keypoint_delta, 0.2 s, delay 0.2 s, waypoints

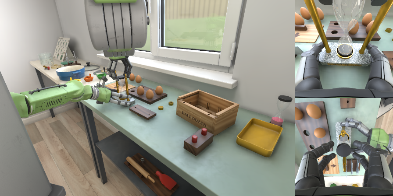R -148 246 797, 0 100 0, -75 0 -66, 47, tips 18 -32 147, 18 32 146, -18 32 147, -18 -32 146. L -160 360 792, 66 42 62, 69 0 -73, 102, tips 18 63 149, 18 -55 151, -18 -73 146, -18 79 144. Base. Camera 390, -2 43 90, 100 4 0

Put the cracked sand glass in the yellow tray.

R500500500481500483519500517t500513499i500486499m500486499r500514499 L500500500489501511510500489t500496501i500516501m500525506r500469508 B500500500
